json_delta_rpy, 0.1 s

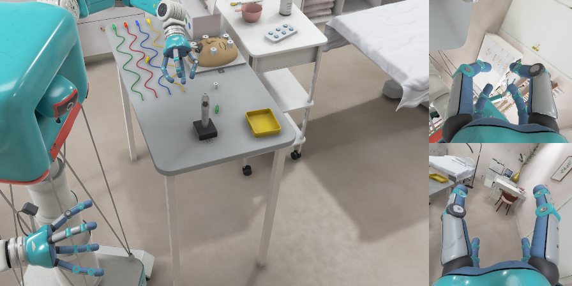R 320 -382 1143, 90 42 -7, 38 -87 -32, 126, tips 0 -73 123, 72 0 123, 0 72 123, -72 0 123. L 396 225 1106, 27 -80 -53, 96 20 20, 46, tips 0 30 123, 29 0 123, 0 -29 123, -29 0 123. Base. Camera 616 -896 1961, -7 71 -70, 99 12 2

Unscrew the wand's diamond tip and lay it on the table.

{"left": {"position": {"x": 5.2, "y": 3.1, "z": -3.5}, "rotation": {"roll": 3.9, "pitch": 1.0, "yaw": -0.6}}}
